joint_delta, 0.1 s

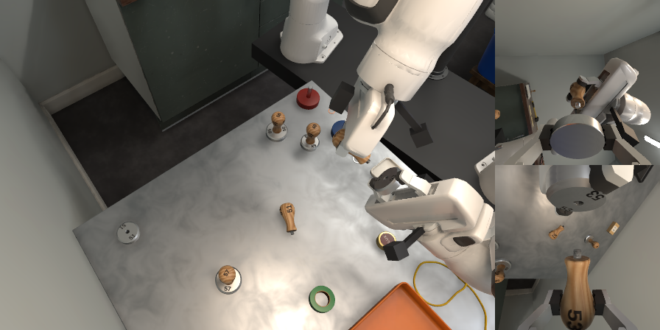R joints 18 -2 29 123 -31 43 -46, 491 50 301, 49 -1 -87, 80 41 45, 33. L joints -2 8 3 152 112 110 111, 470 143 254, 20 -88 44, -8 43 90, 52. Camera 823 163 796, -33 -34 -88, -71 70 0

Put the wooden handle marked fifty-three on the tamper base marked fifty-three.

R505517506488485506519490 L500501500499500500501490
